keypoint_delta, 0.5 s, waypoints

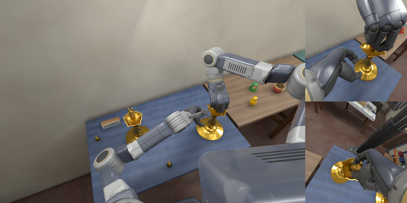R 258 623 472, 6 99 15, 22 13 -97, 20, tips 14 29 124, 24 65 125, 6 65 125, -10 40 65, -22 39 59. L 184 691 440, 58 82 -2, -4 0 -100, 36, tips 15 -21 124, 24 -72 125, 6 -72 125, -10 -40 66, -21 -39 60. Base. Camera 842, -6 77 64, 100 8 0

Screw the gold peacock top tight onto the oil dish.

R488500515553502445500498494t506534485i497483494m499484493r500500494l501501495 L500500500500501495500501504t500500500i500500500m500500500r500500500l500500500 B500500500
